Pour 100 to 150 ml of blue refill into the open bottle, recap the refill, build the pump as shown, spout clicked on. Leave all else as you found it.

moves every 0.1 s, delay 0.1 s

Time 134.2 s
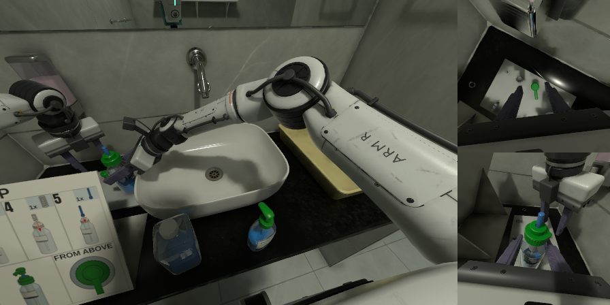C542 R408594330416554491489500599059e526524309 L385599344480597516563500577060e382534259

L501503501501501500485e499499499
L502508501501502500500
L502515500
L500520500
L500519500
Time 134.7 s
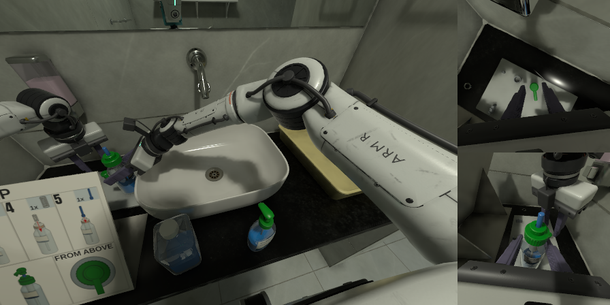C542 R408594330416554491489500599059e526524310 L386604344480597517565499576045e382535259

L500516500
L500511500
L500506500
hold
hold
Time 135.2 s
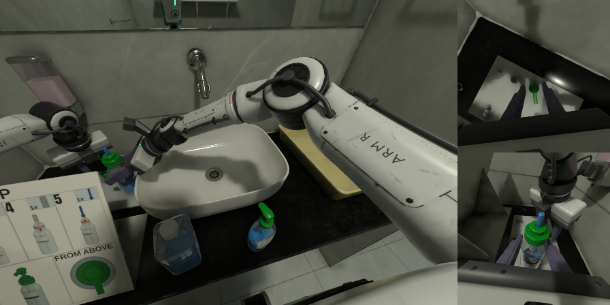C542 R408594330416554491489500599059e526524309 L385611344480597517565499576045e382538259

hold
L500500500500500500460
L500500500500500500460
L500500500500500500460
hold
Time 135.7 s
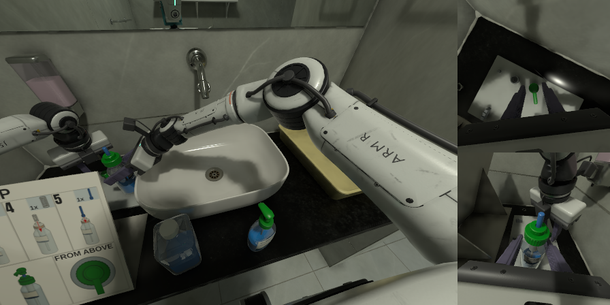C542 R408594330416554491489500599059e526524310 L386611344480597517565499576045e382538259

hold
L500500500500500501474
hold
hold
L500498500
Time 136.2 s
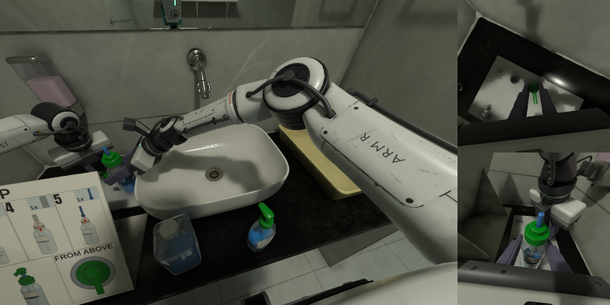C542 R408594330416554491489500599059e526524309 L386611344480596518565500576026e382538259

L500494500
L501483500
L501469499
L503456498499495500500
L506447496499488500500
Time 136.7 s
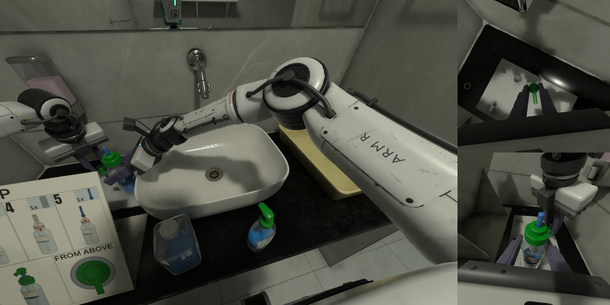C542 R408594330416554491489500599059e526524310 L386601344479596517564500577026e382535259

L510442495499479500500
L513442492500469500500
L519445490500463500500e523470514
L524448488500461500500e528469516
L529458485499461500500e529469513
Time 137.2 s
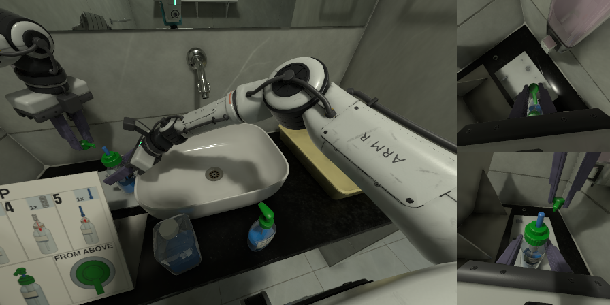C542 R408594330416554491489500599059e526524310 L394569340474596505517499599026e389520264

L536471483500462500500e527469508
L534484484500469500500e521475504
L527494488500478499500e514483501
L516500493500487499500e507491500
L507501497
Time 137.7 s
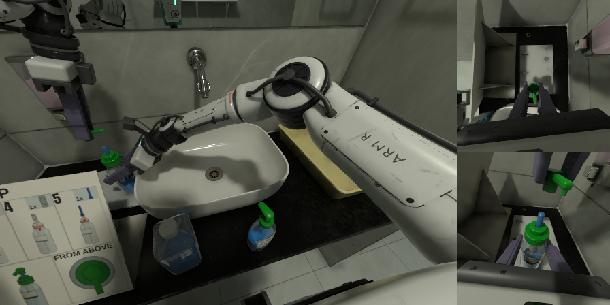C542 R408594330416554491489500599059e526524309 L410558332476596490461499592026e402506268

hold
hold
hold
L502502500
L506504500e503496500
